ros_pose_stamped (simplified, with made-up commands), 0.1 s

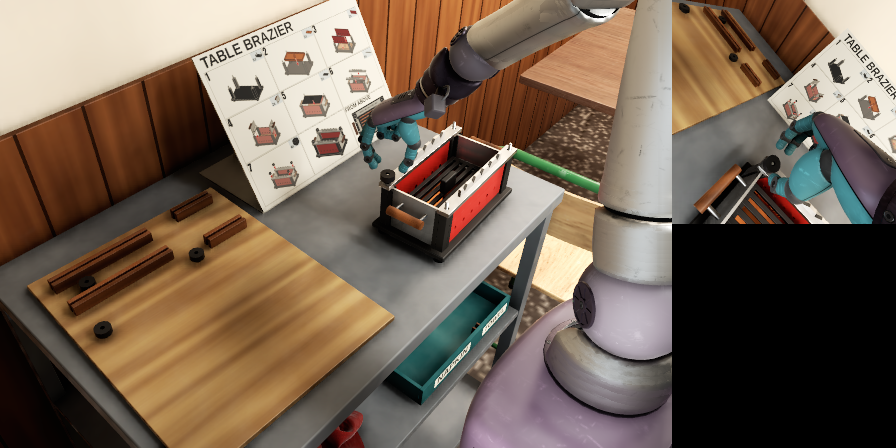R 506 -128 149, 0 0 -100, 93 37 0, 33, tips 15 23 124, 24 71 125, 6 71 125, -10 40 66, -22 39 60. Base. Camera -28 526 738, 54 -53 -65, -71 -71 0
pose: {position: {x: 0.5063, y: -0.1275, z: 0.1494}, orientation: {x: -0.560, y: -0.829, z: 0.001, w: 0.001}}
gripper: {position: 0.0333}
thumb: {thumb_x: 0.0152, thumb_y: 0.0225, thumb_z: 0.1239}
index: {index_x: 0.0235, index_y: 0.0708, index_z: 0.1250}
middle: {middle_x: 0.0061, middle_y: 0.0709, middle_z: 0.1253}
ring: {ring_x: -0.0102, ring_y: 0.0399, ring_z: 0.0660}
little: {little_x: -0.0218, little_y: 0.0387, little_z: 0.0599}
base: {forward: 0.0000, left: 0.0000, turn_left: 0.000}

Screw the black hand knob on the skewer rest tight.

pose: {position: {x: 0.5052, y: -0.1253, z: 0.1375}, orientation: {x: -0.563, y: -0.826, z: 0.001, w: 0.001}}
gripper: {position: 0.0338}
thumb: {thumb_x: 0.0150, thumb_y: 0.0218, thumb_z: 0.1240}
index: {index_x: 0.0236, index_y: 0.0709, index_z: 0.1250}
middle: {middle_x: 0.0066, middle_y: 0.0713, middle_z: 0.1255}
ring: {ring_x: -0.0103, ring_y: 0.0399, ring_z: 0.0659}
little: {little_x: -0.0215, little_y: 0.0387, little_z: 0.0600}
base: {forward: 0.0000, left: -0.0001, turn_left: 0.000}
